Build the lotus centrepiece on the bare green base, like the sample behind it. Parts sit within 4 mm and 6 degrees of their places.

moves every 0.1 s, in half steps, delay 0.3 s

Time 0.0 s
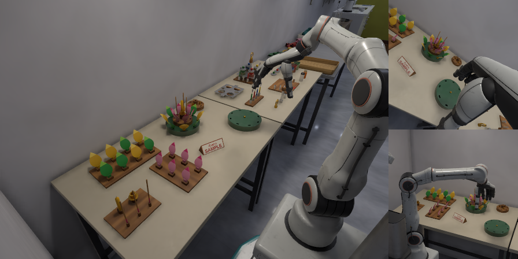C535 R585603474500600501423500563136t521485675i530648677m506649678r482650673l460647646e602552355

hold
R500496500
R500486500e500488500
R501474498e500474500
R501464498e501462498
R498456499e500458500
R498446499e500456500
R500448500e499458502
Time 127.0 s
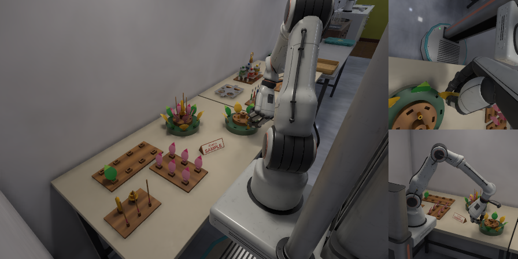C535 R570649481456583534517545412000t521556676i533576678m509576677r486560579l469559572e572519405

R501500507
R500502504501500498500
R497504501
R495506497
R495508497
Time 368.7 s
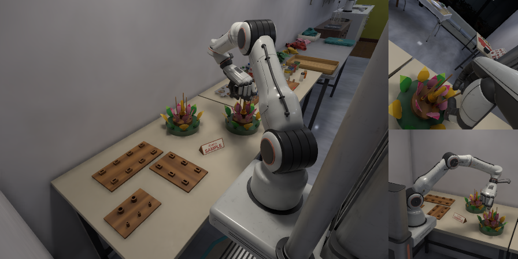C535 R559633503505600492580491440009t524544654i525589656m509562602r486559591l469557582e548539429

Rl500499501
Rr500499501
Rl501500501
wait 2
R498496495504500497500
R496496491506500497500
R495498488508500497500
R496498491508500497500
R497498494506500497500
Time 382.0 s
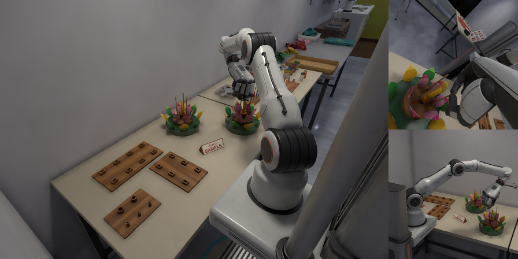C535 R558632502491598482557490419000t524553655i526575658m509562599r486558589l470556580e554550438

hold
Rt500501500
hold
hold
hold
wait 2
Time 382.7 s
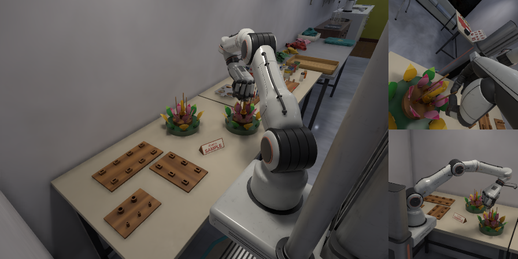C535 R558633502491598482557490419000t524552655i526576658m509561600r486558589l470556581e554550438

Ri500499499
Rt500501500i500499500
Rt500499500i500501500
Rt500498500i500502500
Rt500497500i500502500
Rt500497500i499503500
Rt500493500i498510500m500500501r500500501l500500501
Rt500492500i498512499m500500503r500500503l500500502
Rt500495500i499509499l500500503
Rt501499500m500500503r499500503
Rl500500502
hold
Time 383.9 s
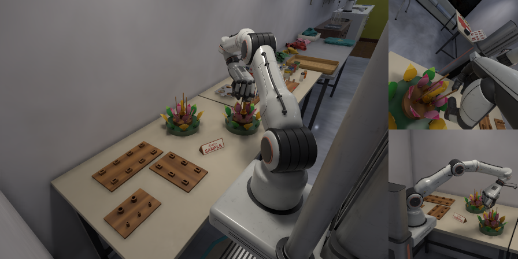C535 R558633502491598482557490419009t524544655i525587657m509562603r486558591l470556582e554550438

Rt500501500m499500501
hold
hold
Rr500499501
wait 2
R504496497503500504500
R505496498503500506500
R505496498505500507500
R504498500505500507500
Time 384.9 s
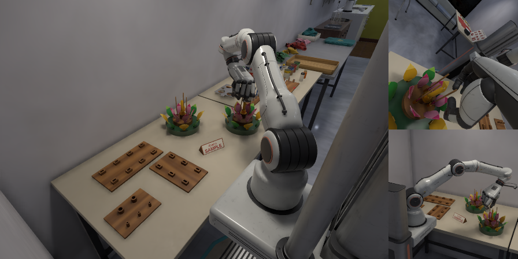C535 R558633502491598482557491419009t525545655i525589657m508561605r486557594l469556584e554550438

hold
hold
hold
Rt500505500i501495500
hold
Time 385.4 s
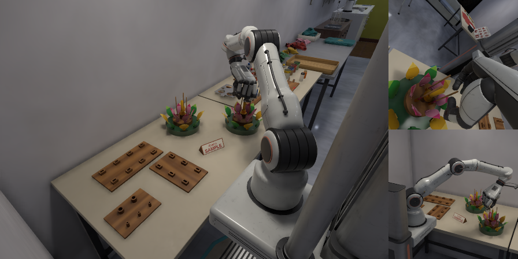C535 R559633503486598485558496418009t525545655i525589657m508561605r486557594l469556584e555548436

Ri501495500
Rt500503500i500494500
hold
Rt500503500i500494500
Rt500503500i501494500
Rt500504499i501494499
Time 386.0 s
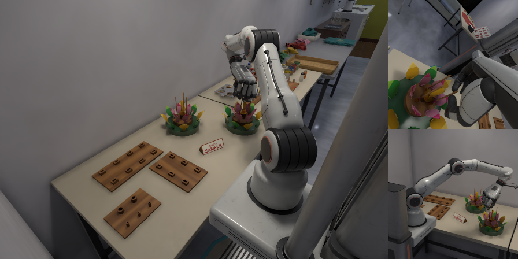C535 R559633503486598486558496418000t525550655i526582657m508561605r486557594l469556584e555548436

Rt500504499i501495499
Rt500500499i500499499
Rt500501499i500497498m500501499r500501498l501500499
Rt500502499m501500496r500500496l501501496
Ri500496498m501500495r500500496
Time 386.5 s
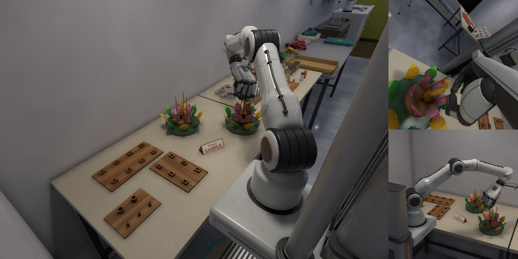C535 R559633503486598486558496418000t524554655i527576657m508561605r486557594l469556584e555548436

Rm500500495r500500496l501501496
Rm500500495r500500496l500501497
Rm500500496r500501496l500501497
Rm500500496r500501496l500500497
R499498497499500497500
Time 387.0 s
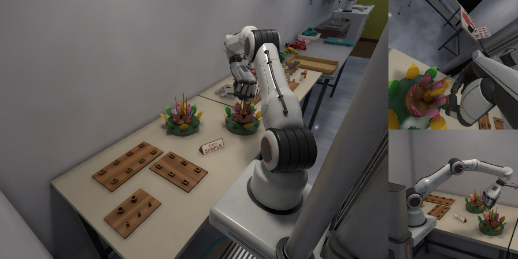C535 R559633503486598486558496418000t524553654i526575656m509562599r486557589l470557580e555548436

R496496498497500496500i500498499m500501498r500502498
R493494501497500494500
R493492501497500494500
R494494499497500496500
R496494498499500497500
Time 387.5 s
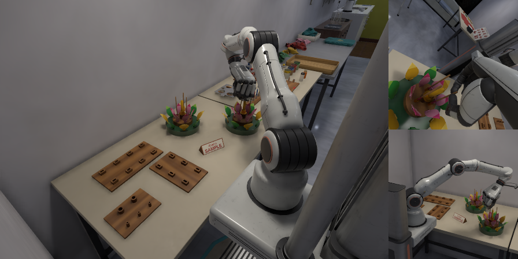C535 R558632503488598484558494418000t524553655i526575657m509562594r486559584l469557577e555549437

hold
hold
R501498498
hold
hold
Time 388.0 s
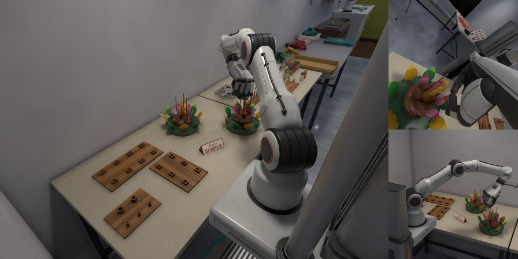C535 R557631504491598483557491419000t524553655i526575657m509563594r486559584l469557576e553551438

R500498496500498500500
R500498496500492500500
R499498497500488500500
R499498497500486500500
R502498496500484500500
